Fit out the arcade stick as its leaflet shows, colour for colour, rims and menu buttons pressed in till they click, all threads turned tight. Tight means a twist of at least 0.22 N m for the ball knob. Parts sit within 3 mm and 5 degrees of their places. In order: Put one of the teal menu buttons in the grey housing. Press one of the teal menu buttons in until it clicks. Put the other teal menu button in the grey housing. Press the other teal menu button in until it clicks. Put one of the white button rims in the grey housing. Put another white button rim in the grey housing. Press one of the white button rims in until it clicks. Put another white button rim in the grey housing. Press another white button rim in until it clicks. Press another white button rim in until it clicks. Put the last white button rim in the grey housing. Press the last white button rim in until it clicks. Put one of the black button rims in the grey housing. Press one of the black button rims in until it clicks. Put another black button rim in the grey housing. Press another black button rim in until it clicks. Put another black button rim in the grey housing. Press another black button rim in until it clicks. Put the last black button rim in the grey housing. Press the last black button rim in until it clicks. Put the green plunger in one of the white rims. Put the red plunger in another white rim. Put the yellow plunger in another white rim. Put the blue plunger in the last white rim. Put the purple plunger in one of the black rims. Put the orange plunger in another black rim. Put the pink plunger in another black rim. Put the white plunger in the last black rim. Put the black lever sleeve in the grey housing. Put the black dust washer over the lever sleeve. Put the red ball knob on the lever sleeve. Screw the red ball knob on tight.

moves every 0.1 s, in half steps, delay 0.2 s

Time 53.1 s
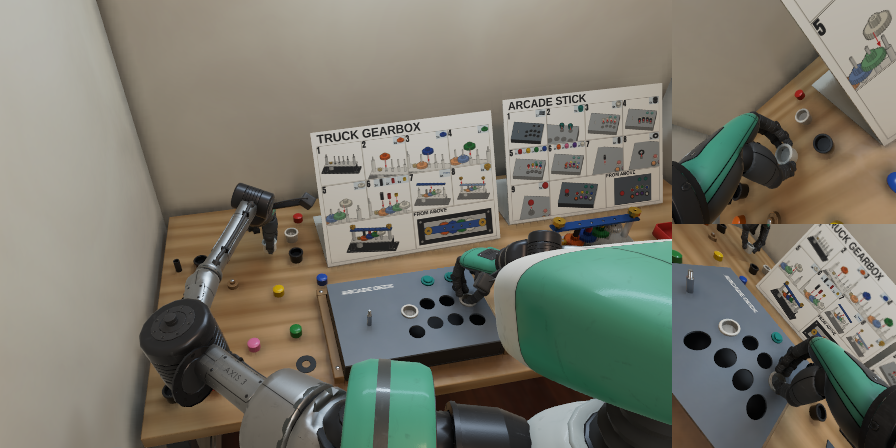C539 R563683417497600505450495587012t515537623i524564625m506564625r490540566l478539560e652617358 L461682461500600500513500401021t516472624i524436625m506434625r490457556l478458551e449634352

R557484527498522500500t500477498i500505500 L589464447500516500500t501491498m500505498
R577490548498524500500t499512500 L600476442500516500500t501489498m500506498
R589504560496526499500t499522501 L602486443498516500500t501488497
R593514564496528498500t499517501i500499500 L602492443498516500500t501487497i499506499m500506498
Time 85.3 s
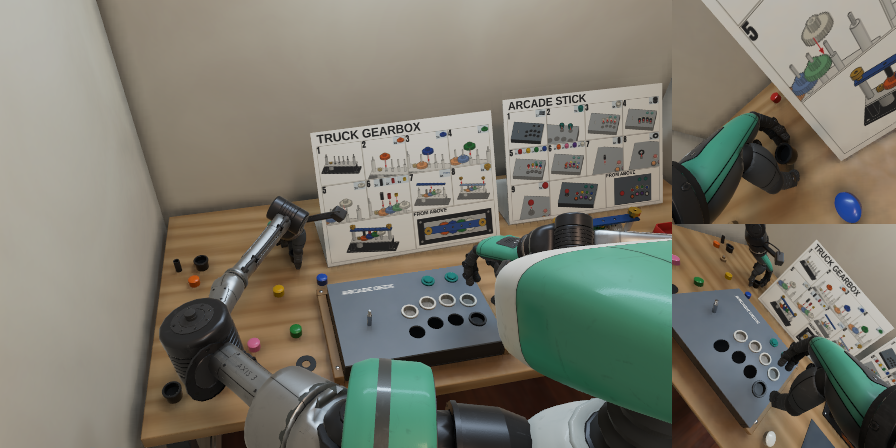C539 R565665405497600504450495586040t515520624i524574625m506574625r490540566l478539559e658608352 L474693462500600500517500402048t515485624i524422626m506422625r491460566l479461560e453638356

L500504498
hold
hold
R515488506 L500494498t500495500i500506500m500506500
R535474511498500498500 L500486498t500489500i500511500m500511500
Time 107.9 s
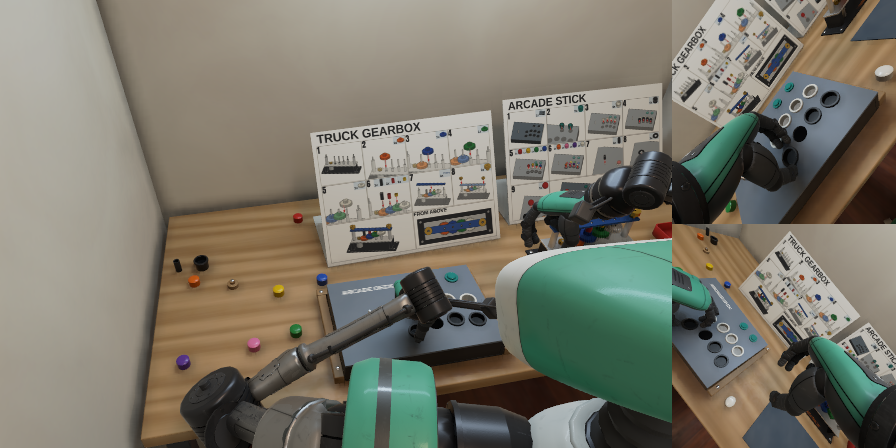C539 R590648411500600500450500586040t515519624i524574625m506574625r490540566l478539559e670604340 L535680398497600503483503402034t515478624i524428625m506429625r490457556l478458551e456662344

L500498500m501499500r500503505l501502504
Lr500503504l501502503
L500498500r500501504l501501503
Lt500498500i500501500m500502500r500500504l500500503
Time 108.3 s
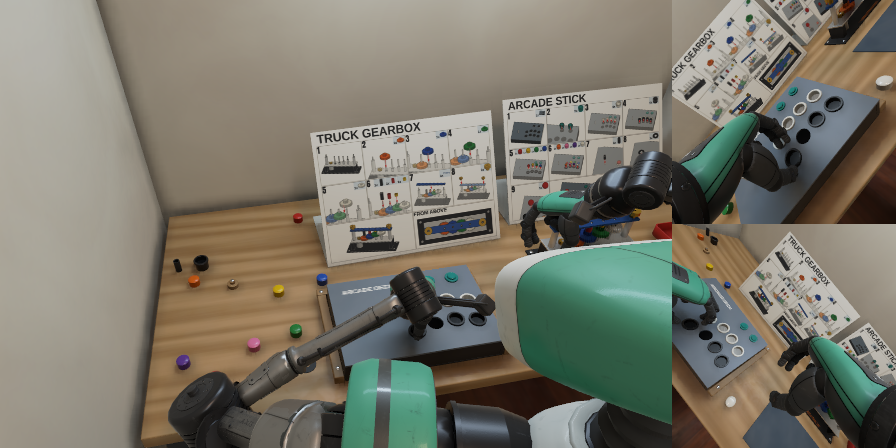C539 R590648411500600500450500586040t515519624i524574625m506574625r490540566l478539559e670604340 L535679399501600505483505402036t515478624i524427625m506428625r490460563l479461556e455662343

L500500500t500492500i500507500m500508500
L500502500t500489500i500510500m500511500
Li500510500m500505500
L498502500t500497500i500504500m500504500
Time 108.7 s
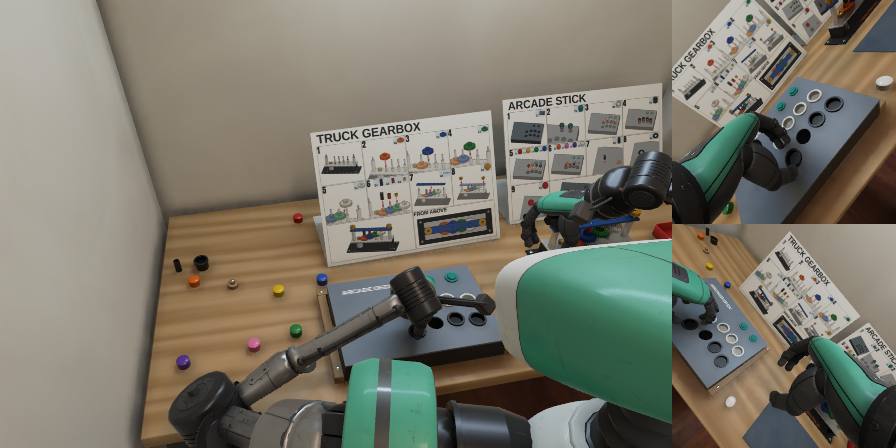C539 R590648411500600500450500586040t515519624i524574625m506574625r490540566l478539559e670604340 L535679399501600505483505402027t515474624i524431625m506433625r490460566l479461559e455662343

Lt500502500i500499500m500501500
L500502500t501494498i499502499m500505498r500500498l500500499
L502502500t500499500i500501500m500501500r499500500l500500501
L500506500t500495499i500502500m500503499r500500499l500499500
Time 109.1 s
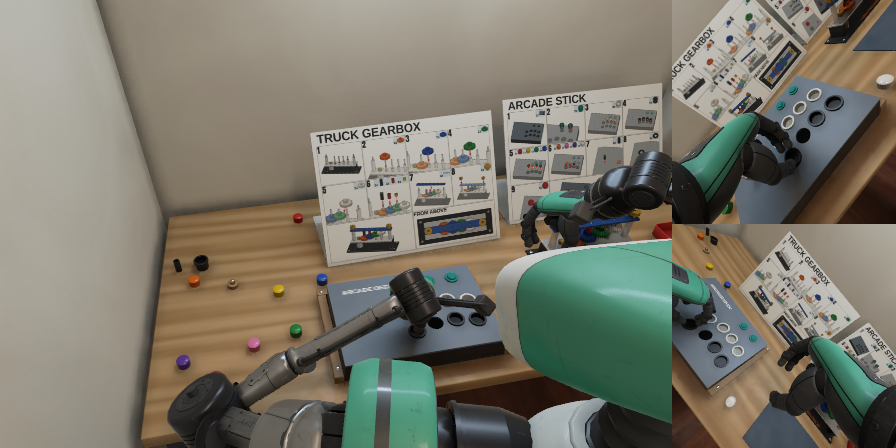C539 R589648411500600500450500586040t515519624i524574625m506574625r490540566l478539559e670604340 L534680399501600505483505402015t515468624i524437625m506439625r490460566l479461559e455662342

L500510500t501486495i499507498m499507497r500499498l500499498
L500514498t500501501i500500501m500499501r500499500l501500500
L500516498t500498500i500501500m500501500r500499500l501500500
L498518498500500500500t499509503i501498501m500495502r500500502l500500501
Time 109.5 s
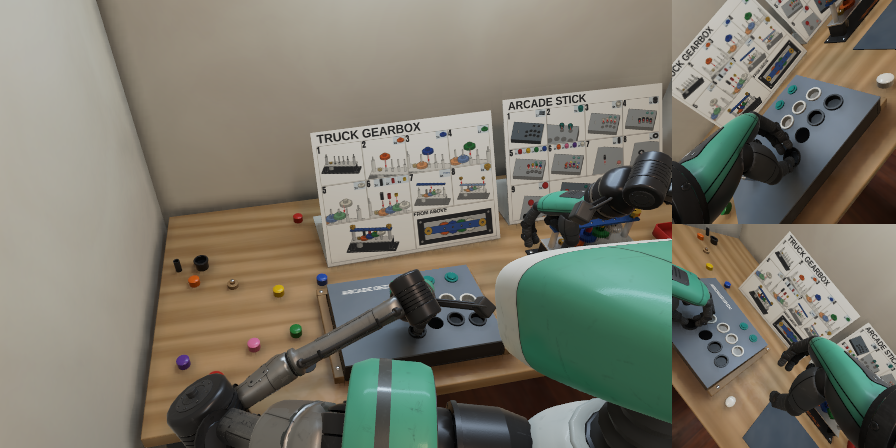C539 R590648411500600500450500586040t515519624i524574625m506574625r490540566l478539559e670604340 L535681399501600505483505402001t516458621i523441624m506444623r490459564l479460558e455662342

L498518498i501498501m500495503l500500501
R500500502 Li501497501m500493503
Lt499506502m501492504
Lt499507502i501496502m501491504
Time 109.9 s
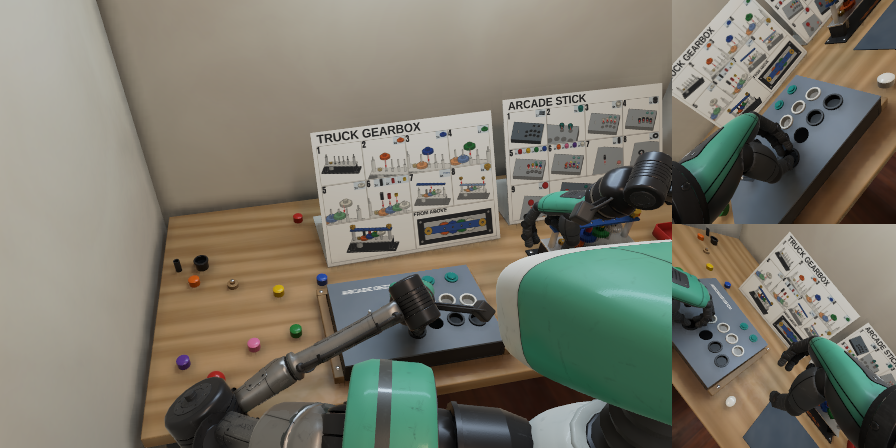C539 R590648411500600500450500586040t515519624i524574625m506574625r490540566l478539559e670604340 L535682399501600507483507402005t516462623i524441624m506443623r490459566l479461560e454662341

Lt499508502m501490505
Lt499509502i501495502
L500514498t499513502i500492502m501487505
L498492500t499520502i500485501m500479504
L494468503t499529501i501478500m500471503
L471446519498496500500t500534500i500484499m500476500
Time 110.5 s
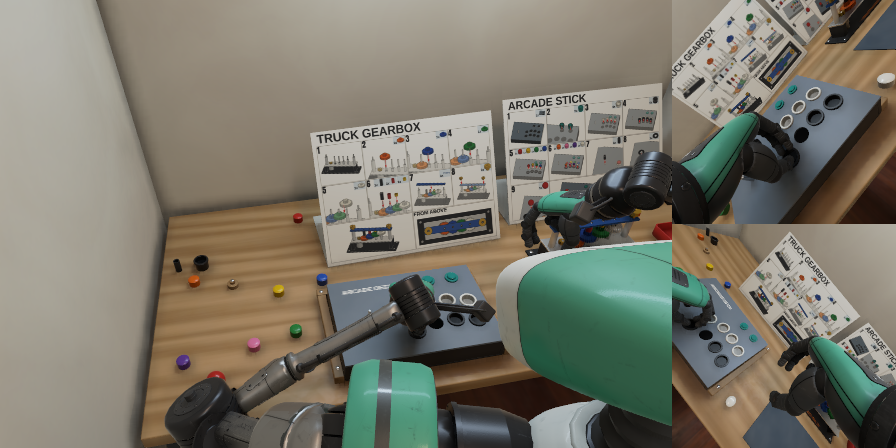C539 R590648411500600500450500586040t515519624i524574625m506574625r490540566l478539559e670604340 L534681399501600506483506402016t515465623i524434626m507435626r490459566l479461560e454662342

L445434535500490500500t500510499i500494499m500496498
L421448548498486500500t500497500i500501500m500506499
L410468559498484500500t500491500m500508499
L403486564498486500500
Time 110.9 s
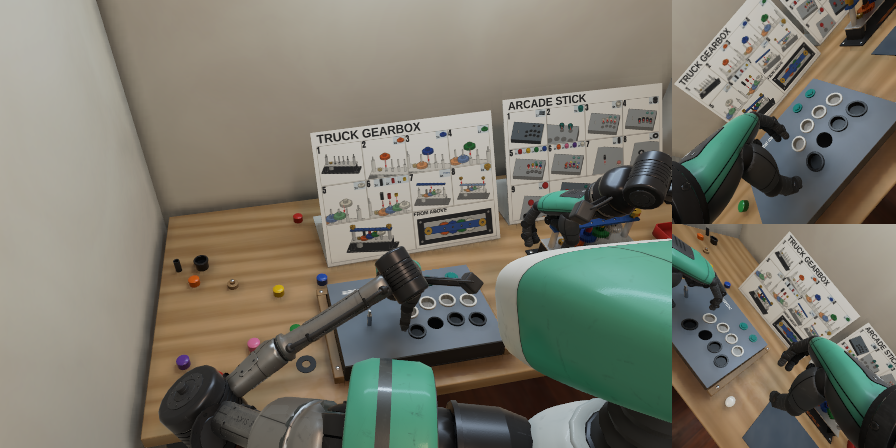C539 R590647411500600500450500586040t515519624i524574625m506574625r490540566l478539559e670604340 L522669407501600504490505401053t514489624i524421625m506419626r490459566l479461560e451656342

L403492564500486500500
L403496564500486500500e471464476
L403498564500486502500t500499500
L401500564500486502500
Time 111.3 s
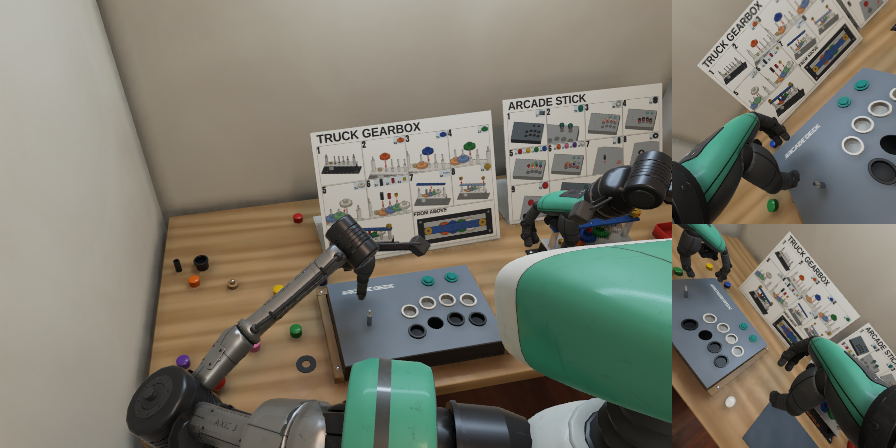C539 R590648412500600500450500586040t515519624i524574625m506574625r490540566l478539559e670604340 L502667420501600503500503400048t515485624i524422625m506422625r490459566l479461560e444649337

L401502562500484500500
L400500560500484500500
L398500557500484500500
L398500556500484502500
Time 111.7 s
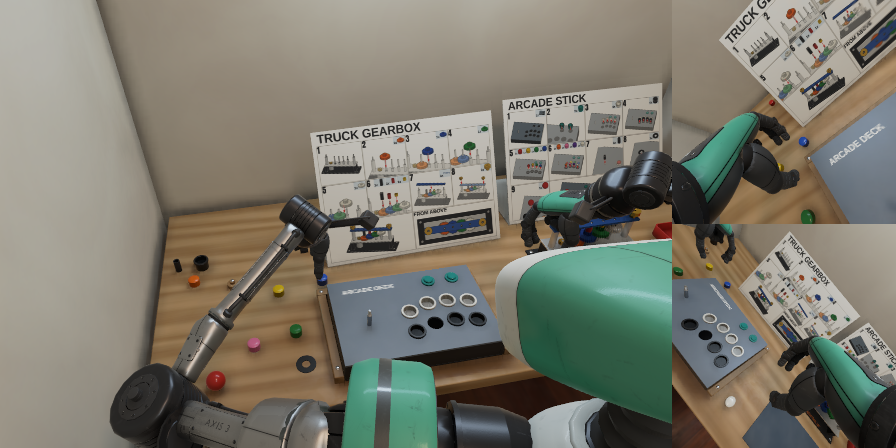C539 R590648412500600500450500586040t515519624i524574625m506574625r490540566l478539559e670604340 L484667431501600503510503401047t515484624i524422625m506422625r490459566l479461560e443646336

L396500553500482502500
L399500548500480502500
L404500542500480502500
L423500533500484502500
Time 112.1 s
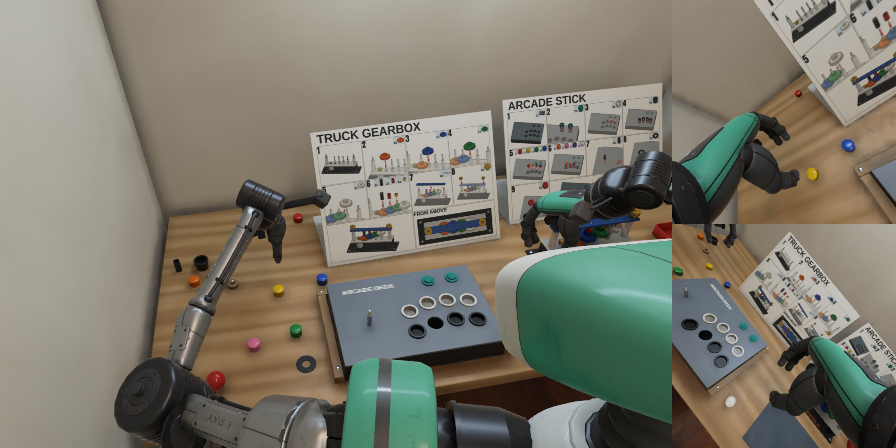C539 R590648412500600500450500586040t515519624i524574625m506574625r490540566l478539559e670604340 L462667442501600502522501403047t515484624i524422625m506422625r490459566l479461560e444645340

L445500523502486502500
L451500518502488502500
L445502519500488500500
L424510527500486500500
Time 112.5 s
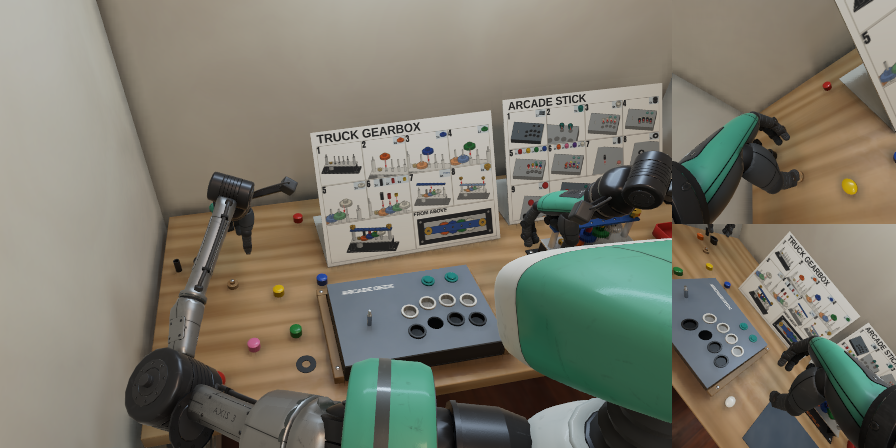C539 R590648412500600500450500586040t515519624i524574625m506574625r490540566l478539559e670604340 L447667448500600501533501406047t515484624i524422625m506422625r490459566l479461560e446645343

L405518532500480502500
L401538534500478502500
L410554529500478502500
L437564520500486502500
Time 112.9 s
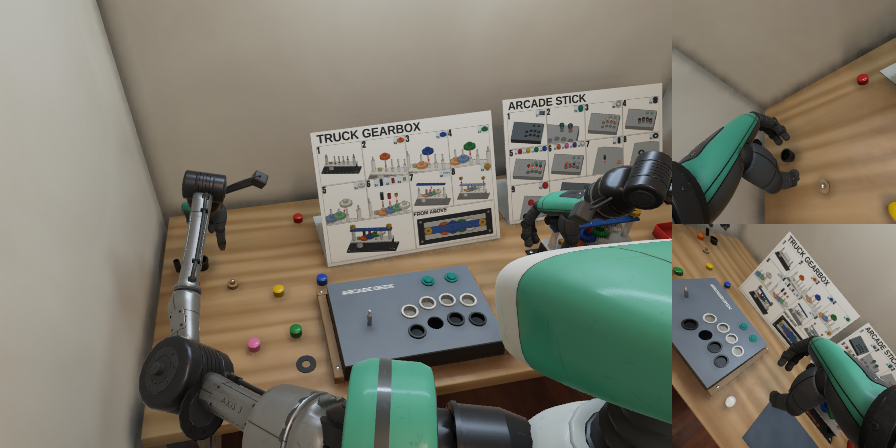C539 R589648412500600500450500586040t515519624i524574625m506574625r490540566l478539559e670604340 L428673454501600500546500411047t515484624i524422625m506422625r490459566l479461560e450645350

L466562510
L487548504
L496532501
L500514500
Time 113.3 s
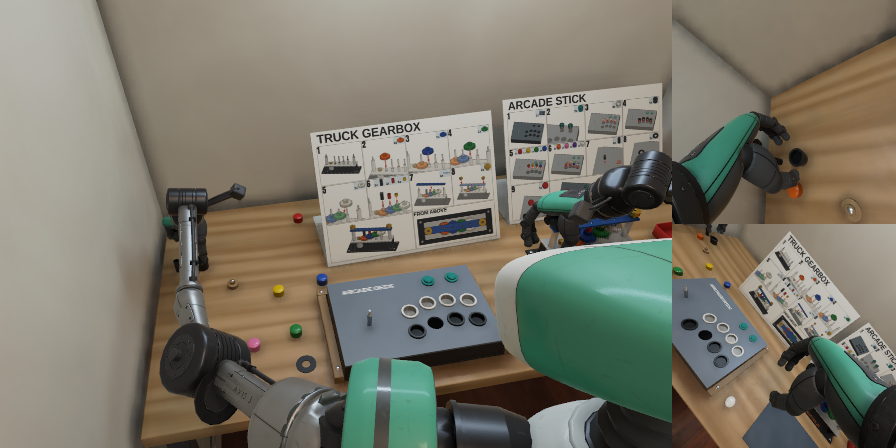C539 R590648412500600500450500586040t515519624i524574625m506574625r490540566l478539559e670604340 L421684456501600500550500413047t515484624i524422625m506422625r490459566l479461560e454646353

hold
hold
hold
hold
hold
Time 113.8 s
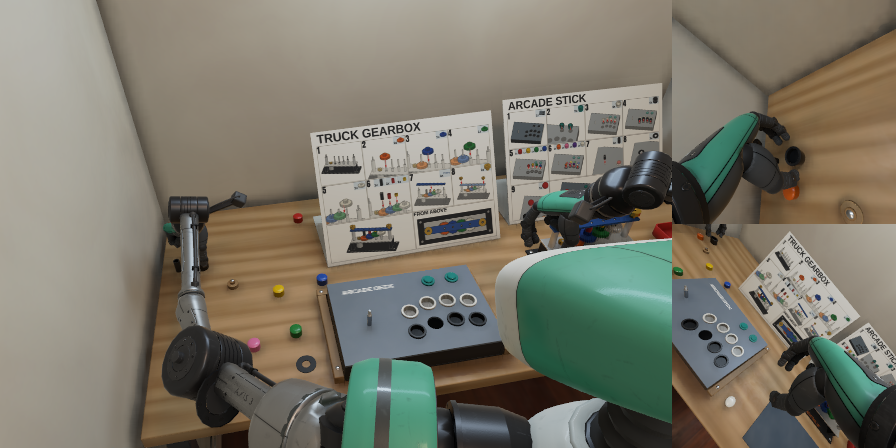C539 R590648412500600500450500586040t515519624i524574625m506574625r490540566l478539559e670604340 L421686457500600500550500413047t515484624i524422625m506422625r490459566l479461560e454647353

hold
L500514500
L500526502498498500500
L500534502
L500530502
L500526498
L500516500
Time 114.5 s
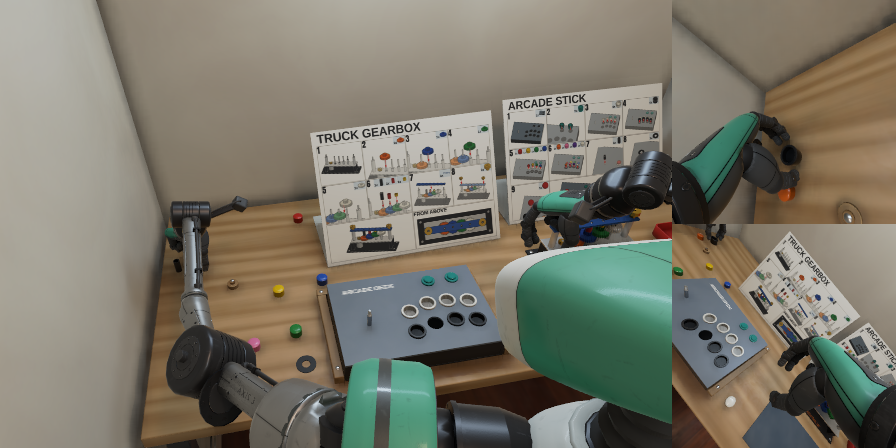C539 R590648412500600500450500586040t515519624i524574625m506574625r490540566l478539559e670604340 L421692457500600499550499414047t515484624i524422625m506422625r490459566l479461560e455648354

L500508500
hold
hold
hold
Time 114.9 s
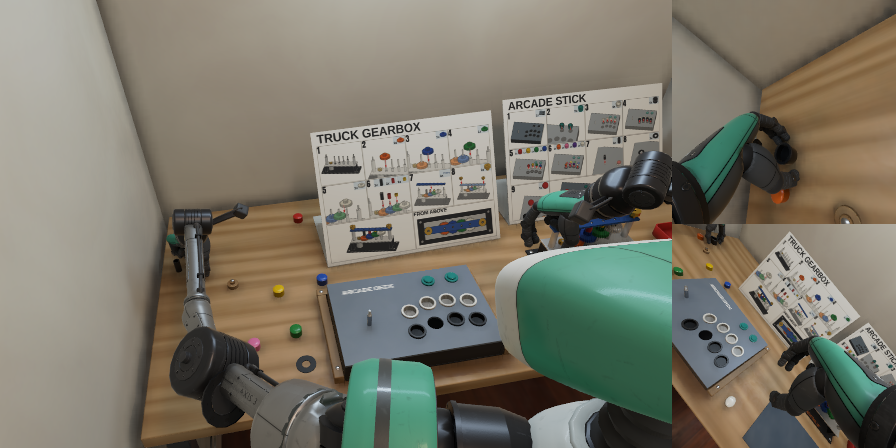C539 R590648411500600500450500586040t515519624i524574625m506574625r490540566l478539559e670604340 L421694457500600500550500414047t515484624i524423625m506422625r490459566l479461560e456649354

L500496500t500495500i500505500m500505500
L502488498t500489500i500511500m500511500
L502486500t500489500i500512500m500512500
Lt500489500i500511500m500511500
Lt500497500i500505500m500505500
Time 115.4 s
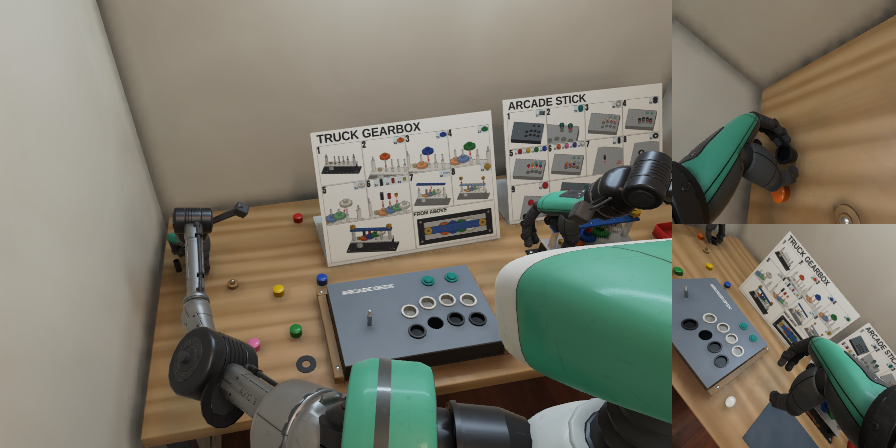C539 R590648412500600500450500586040t515519624i524574625m506574625r490540566l478539559e670604340 L421692457500600499550500414026t515474624i524433625m506433625r490459566l479461560e455649354

Lt500500499i499501500m500501500
Lt501494498i499502499m500502498r500500498l500500499
Lt501489497i499504498m500504498r500500497l500500497
L500496498t501487497i499505498m500505498l501500497
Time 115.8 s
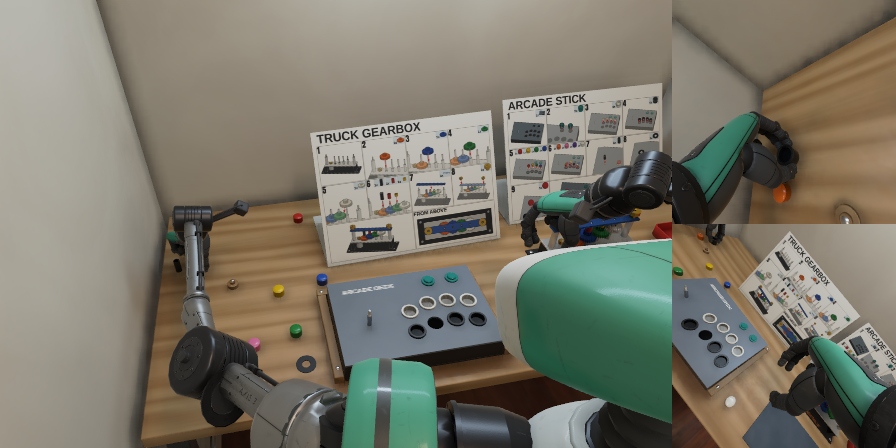C539 R590648412500600500450500586040t515519624i524574625m506574625r490540566l478539559e670604340 L421692457500600499550499414024t515474624i524435626m506435625r490459565l479461559e455648354

L500492498i499506498m499506498r500500497
L502472498r500500497l501499498
L511452495500502500500l500500498
L534436484500506500500r500500497l500500498e471488474
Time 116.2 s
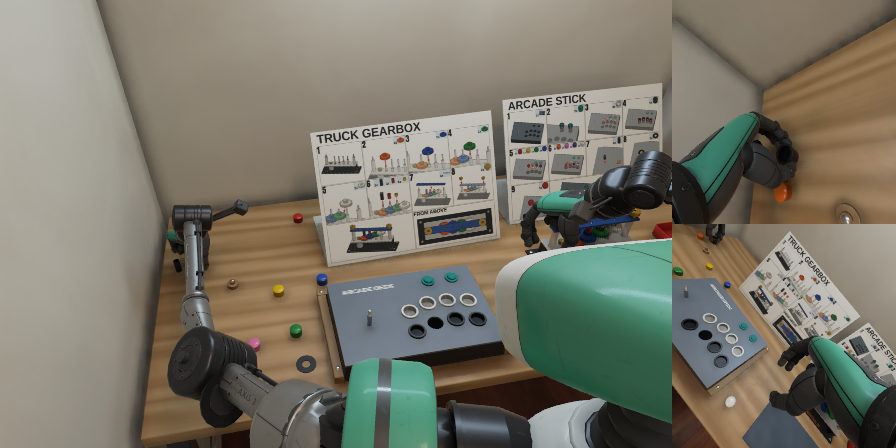C539 R589648412500600500450500586040t515519624i524574625m506574625r490540566l478539559e670604340 L421690457500600499550499414022t515473624i523435625m506435625r490460562l479460556e455648354

L562434472500512500500l500500498
L585448463500518500500r500500497l500499498
L598462456500518498500
L603478453498518498500r500499498l500499498
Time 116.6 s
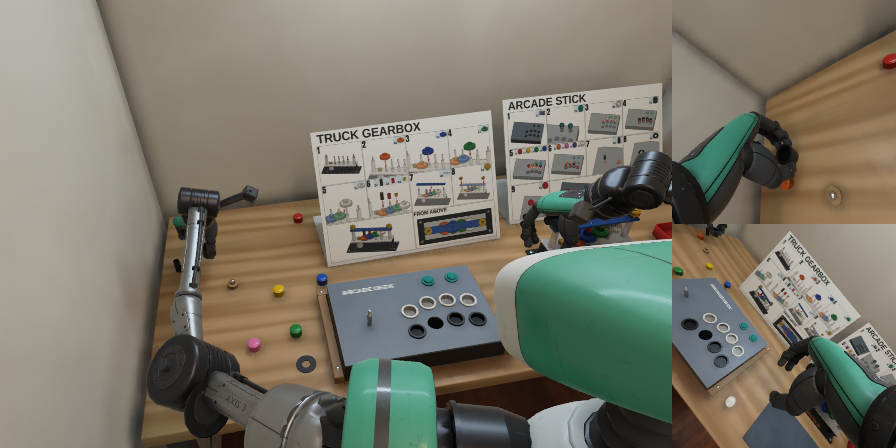C539 R590648412500600500450500586040t515519624i524574625m506574625r490540566l478539559e670604340 L435677451499600501542501409022t515473624i523435625m506435625r490460559l479460553e448647346

L605486453498516498500
L607492453498516498500
L607494453498516498500r499499499l500499499
L607496453498516498500
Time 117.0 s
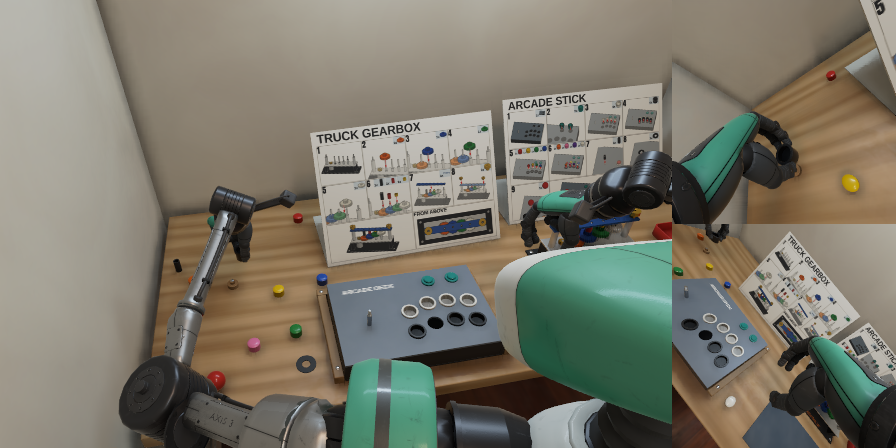C539 R590648412500600500450500586040t515519624i524574625m506574625r490540566l478539559e670604340 L457674441499600501532501405022t515473624i523435625m506435625r490459557l478459552e443646338

L607496453498518498500
L607496453498518498500t500489497r500499499
L605496453498518498500
L607498453498518498500
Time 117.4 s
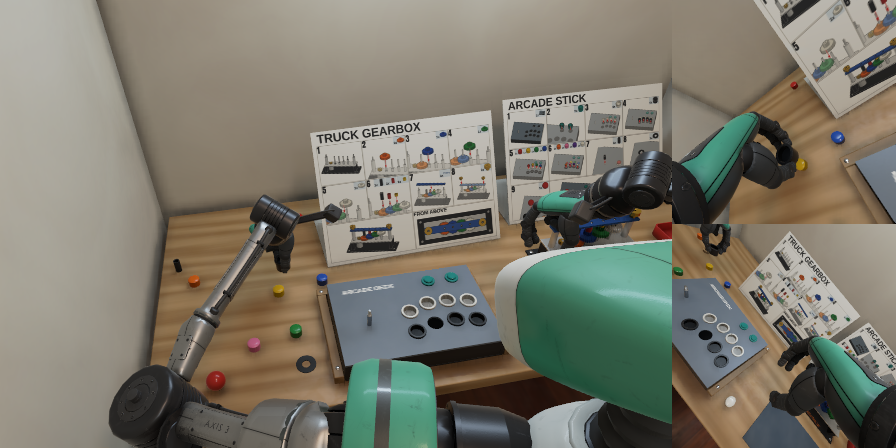C539 R590648412500600500450500586040t515519624i524574625m506574625r490540566l478539559e670604340 L479673432499600501520501402022t515472624i523435625m506435625r490458556l478458551e442647336

L607496453498518500500
L607494453498518500500e520518521
L607494453500518500500
L607496453500518498500
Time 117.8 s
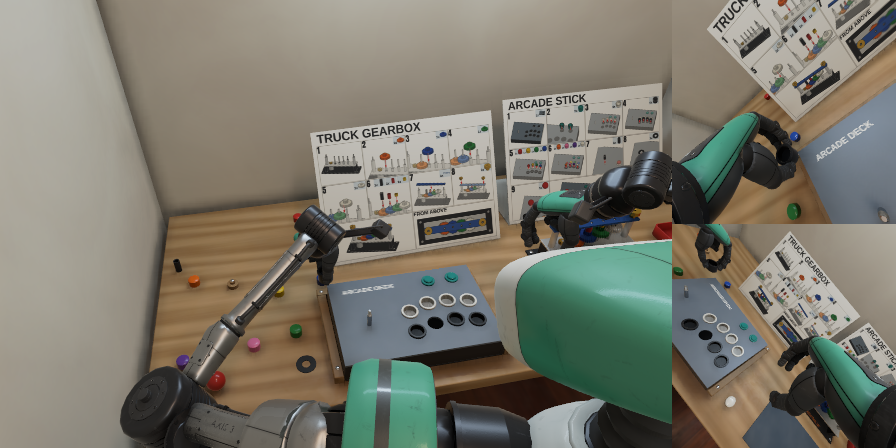C539 R590647412500600500450500586040t515519624i524574625m506574625r490540566l478539559e670604340 L501672422499600500507500400022t515472624i523435625m506435625r490457556l478458551e446651339

L605496453498516498500
L605494453498516500500
L605496453500518500500
L605500453500518500500
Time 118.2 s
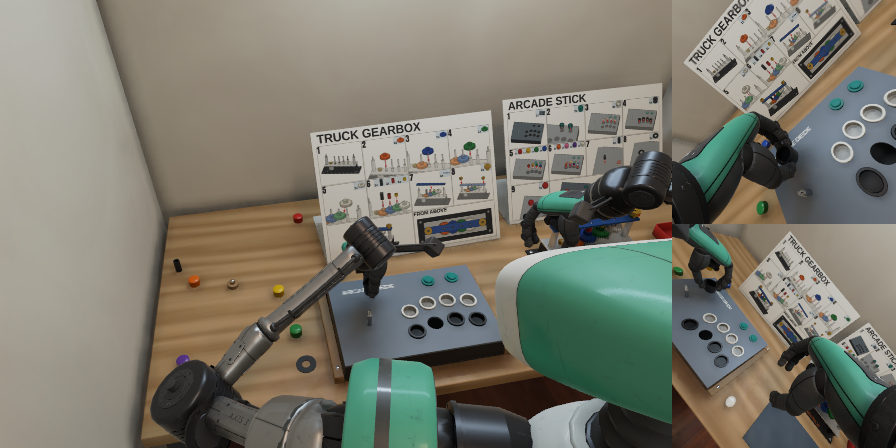C539 R589648412500600500450500586040t515519624i524574625m506574625r490540566l478539559e670604340 L520671414500600500497500400022t515472624i523435625m506435625r490457556l478458551e454657346

L601506454500514498500
L581518464498512498500
L558528475498512500500
L530530488
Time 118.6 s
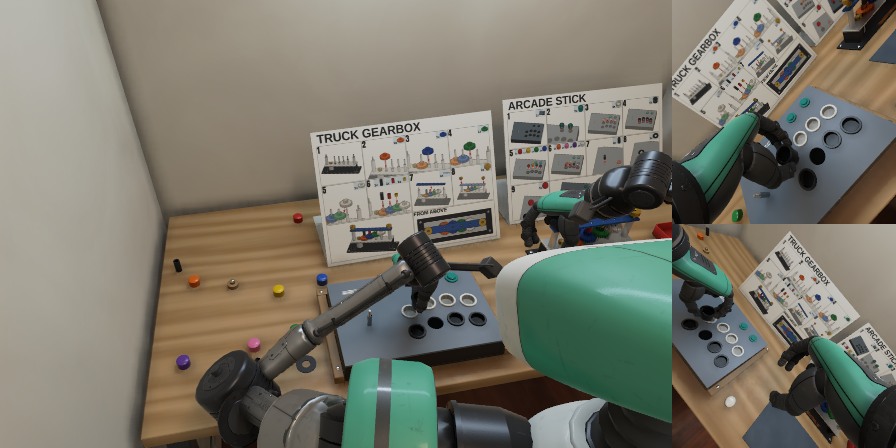C539 R590648412500600500450500586040t515519624i524574625m506574625r490540566l478539559e670604340 L540673405500600500486500401022t515472624i523435625m506435625r490457556l478458551e465663353

L509524495
L500514498
hold
hold
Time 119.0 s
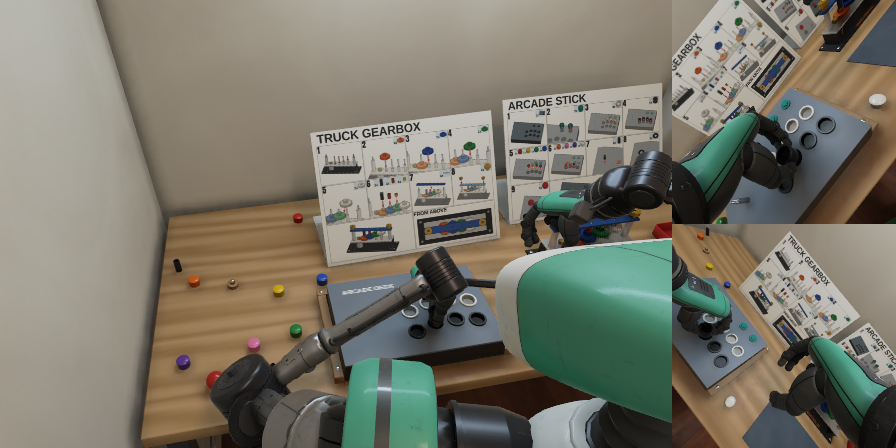C539 R589648412500600500450500586040t515519624i524574625m506574625r490540566l478539559e670604340 L544678403500600499483499401022t515472624i523435625m506435625r490457556l478458551e467665352

hold
Lt499489498m501506498
hold
hold
hold
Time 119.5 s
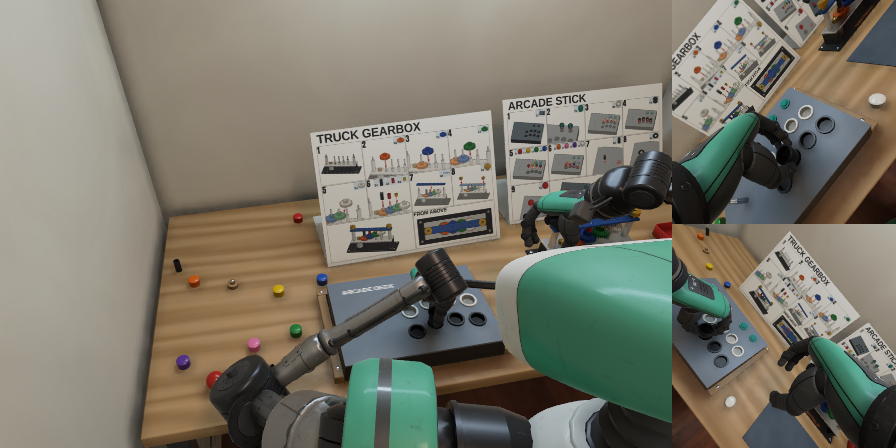C539 R590648412500600500450500586040t515519624i524574625m506574625r490540566l478539559e670604340 L544678403500600499483499401022t513473624i523436625m507435625r490457556l478458551e467665352

hold
L500504500
L502508498t502489497m499506498
L500510500
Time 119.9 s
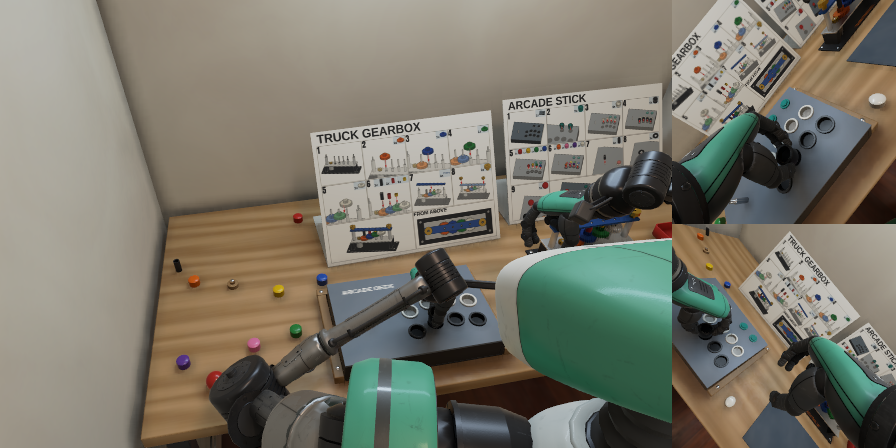C539 R590648412500600500450500586040t515519624i524574625m506574625r490540566l478539559e670604340 L544678403500600500483499401022t513473624i523436625m507435625r490457556l478458551e467665352

L500508502
L498506502
L498506502
L500506500
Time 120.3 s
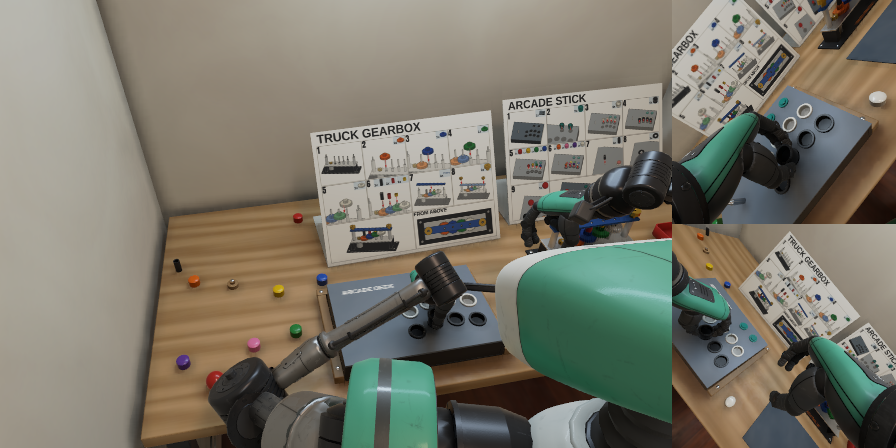C539 R590648412500600500450500586040t515519624i524574625m506574625r490540566l478539559e670604340 L544680404500600499483499401022t514473624i523436625m506435625r490457556l478458551e466666351

L500506500
hold
hold
hold
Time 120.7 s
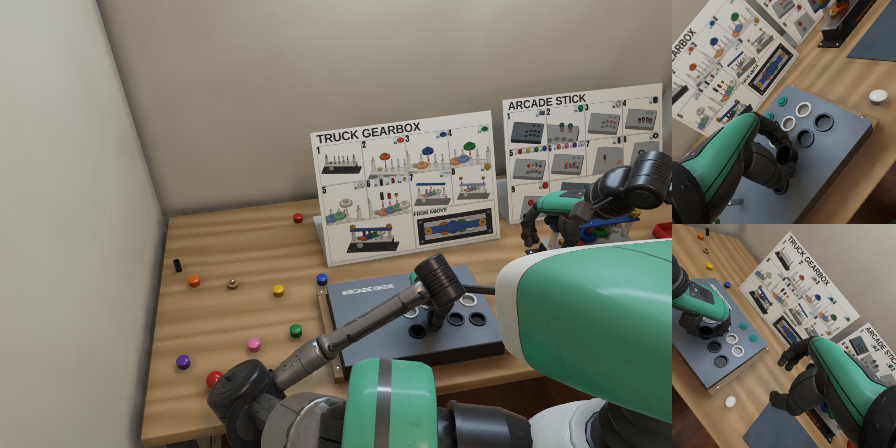C539 R590648412500600500450500586040t515519624i524574625m506574625r490540566l478539559e670604340 L544681404500600499483499401022t514473624i523436625m506435625r490457556l478458551e466666351

L500500498t501494499i500503500m500503499
Lt500501500i500501500m500501500
L500502500i500499500m500499500
Lt500501500i500498500m500498500
Lt500501500i500497500m500497500
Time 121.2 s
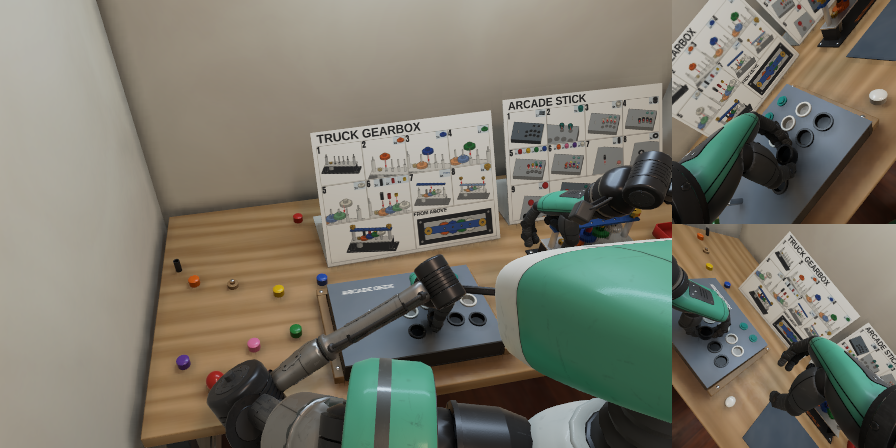C539 R590648412500600500450500586040t515519624i524574625m506574625r490540566l478539559e670604340 L544682404500600500483500401025t514475624i524435625m506434625r490457556l478458551e466666351

L500498498502500500500t500502500i500496500m500497500
L500494500504500499500t500504500i500494500m500494500r500500503l501502502
L498490500506500499500t501503500i500495500r500501504l500501503
L498486500506500499500t501502500m500497500r500502507l501502506
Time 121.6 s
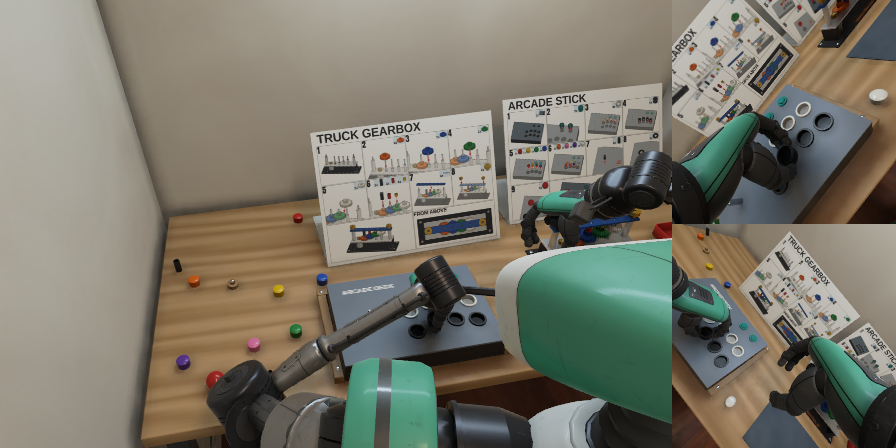C539 R590648412500600500450500586040t515519624i524574625m506574625r490540566l478539559e670604340 L544681404500600501483501401033t514477624i524430625m506429625r490458557l478459552e466666351

L498486498506500499500l500501504e490492501
L500492500504500499500r500500503
L500496500r500500502l500500502
Lr500500502
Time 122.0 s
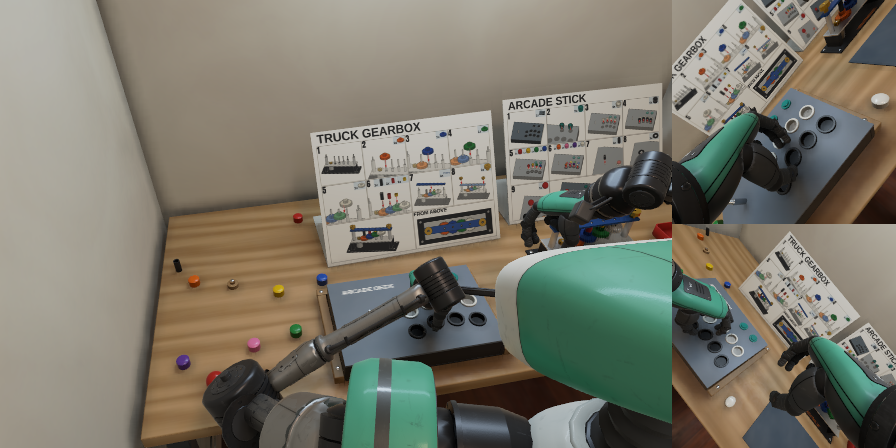C539 R590648412500600500450500586040t515519624i524574625m506574625r490540566l478539559e670604340 L544679404501600505483505402036t515478624i524428625m506427625r490459563l478461557e464665350

hold
Lt500498500i500502500m500503500r500500502l501500502
L500502500t500492500i500508500m500508500
L500504498t500497500i500504500m500503500
Lt501492498i499504499m500503498r500500499l500500499
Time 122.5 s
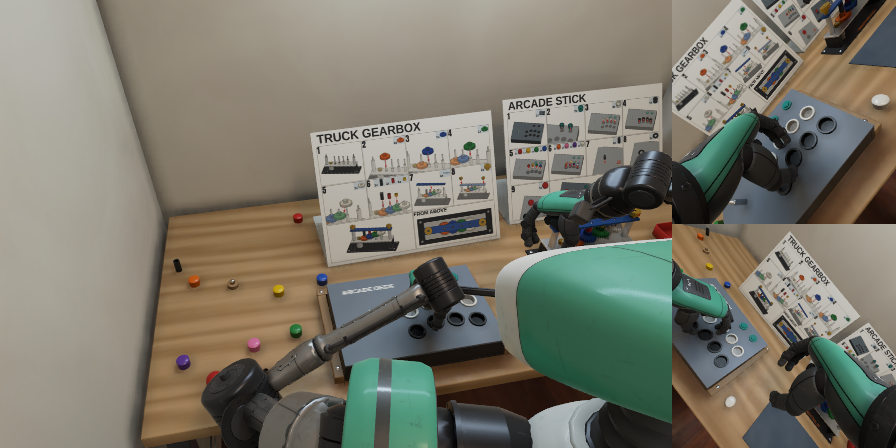C539 R590648412500600500450500586040t515519624i524574625m506574625r490540566l478539559e670604340 L544679404501600505483505402031t515476624i524430625m506430625r490459566l479461560e464665350

Lt500499500i500502500m500502500r500501500l500501500
L500502500t500498500i500504500m500504500
Lm500503501
L500504500t500498500i500504500m500504500
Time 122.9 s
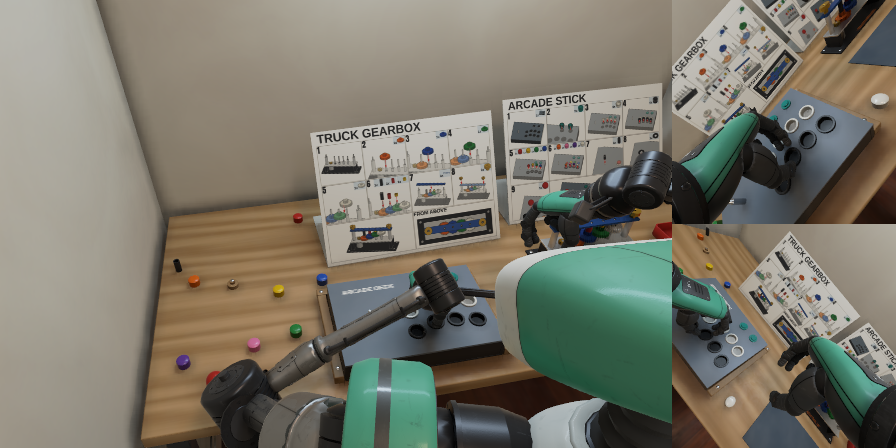C539 R590648412500600500450500586040t515519624i524574625m506574625r490540566l478539559e670604340 L544680404501600505483505402022t515471624i524435625m506435625r490460566l479461560e464665350

L500504500t500497500l500499500
L500510500
L500514500t500495499i500502499m500503499
L500518498t501484495i499508497m500508497r500500497l500500498
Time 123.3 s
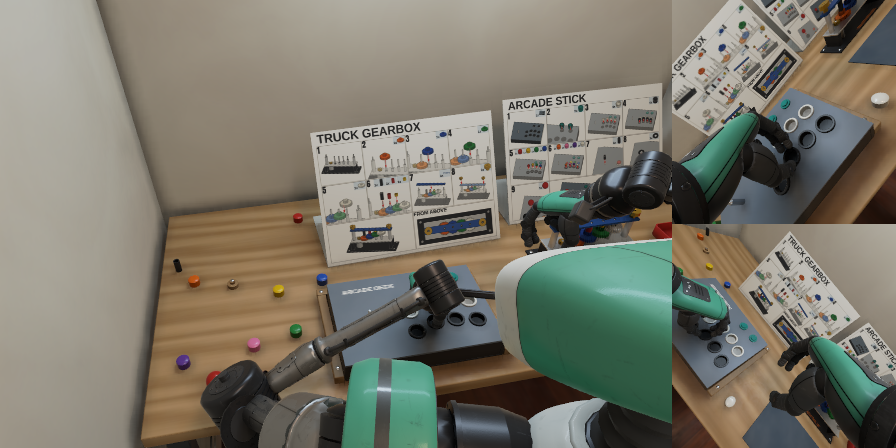C539 R590648412500600500450500586040t515519624i524574625m506574625r490540566l478539559e670604340 L544680404501600505483505402016t515469624i524439625m506438625r490460566l479461560e464665350

L500522498t501489497i499505498m500505498
Lt501496499i499503499m500501500r500500497l501500497
L498520504r500499498
L498520504m500498501
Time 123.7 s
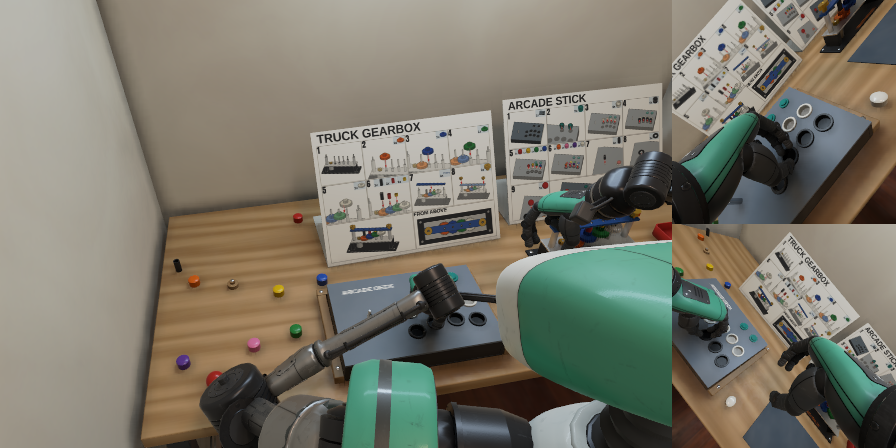C539 R590647411500600500450500586040t515519624i524574625m506574625r490540566l478539559e670604340 L544681403501600506483506402011t514467623i524438625m506444623r490460564l478461558e464665349

hold
hold
L498504504t502498500i500502500m500497501
L497486506t501504501i500496501m500492502r500500502l500500501
L492466519498500502500t501511502i500490501m500486502l500500502
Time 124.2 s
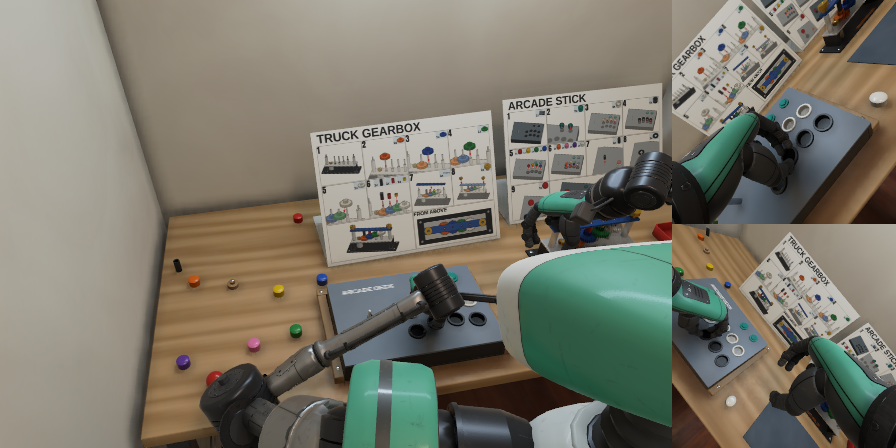C539 R590647411500600500450500586040t515519624i524574625m506574625r490540566l478539559e670604340 L544681403501600506483506402012t514467623i524438625m506442624r490459562l479461556e464665349

L486448532t500513501i500487500m500486501
L480448548496500501500i500491500r500500502l500500502
L477454555494500501500t500505500
L478466550
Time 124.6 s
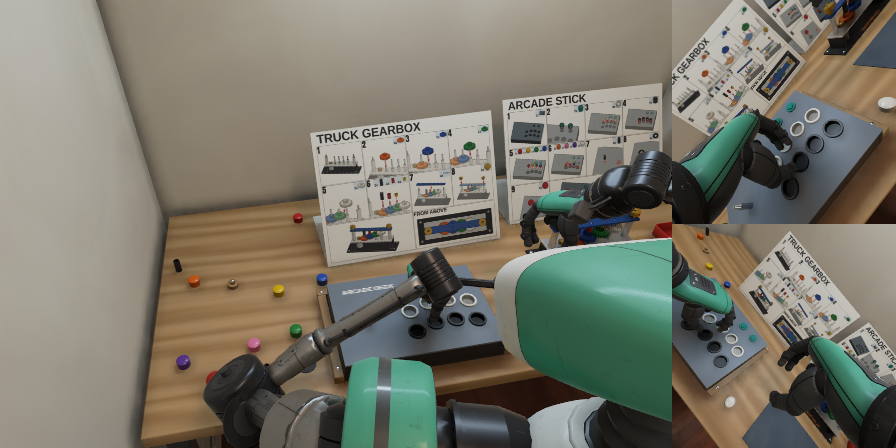C539 R590647412500600500450500586040t515519624i524574625m506574625r490540566l478539559e670604340 L541673409500600503483503401037t515479624i524427625m506426626r490460565l479461559e465662354

L483476536498500500500
L492488519
hold
hold
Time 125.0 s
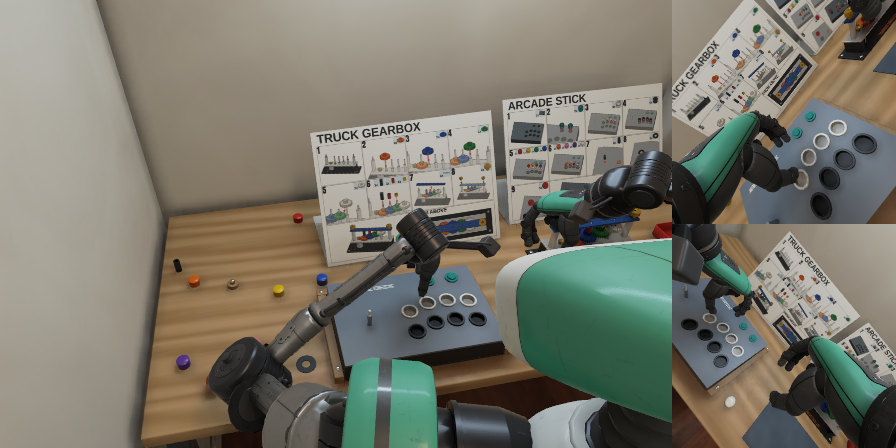C539 R590648412500600500450500586040t515519624i524574625m506574625r490540566l478539559e670604340 L538668417500600500483500401040t515481624i524426626m506425626r490460566l479461559e467659357

hold
hold
B505505500
B514514500
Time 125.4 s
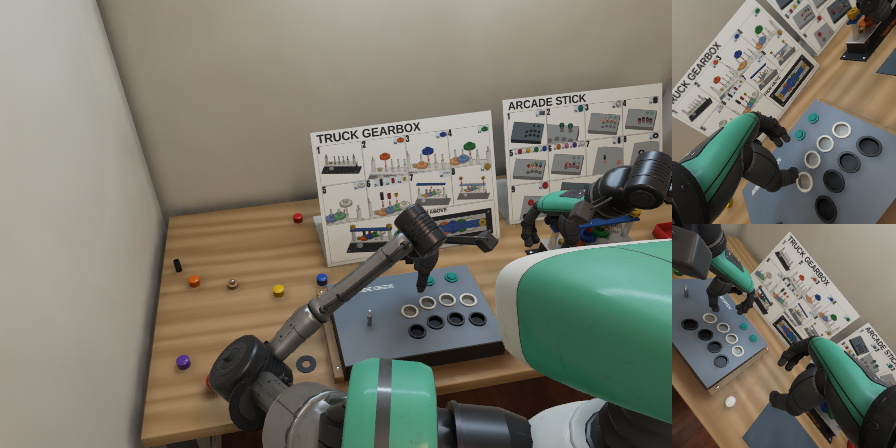C539 R590648412500600500450500586040t515519624i524574625m506574625r490540566l478539559e670604340 L538667417500600501483501401040t515481624i524426626m506425626r490460566l479461559e467659357

B523523500
B529529500
B531532500
B530531500
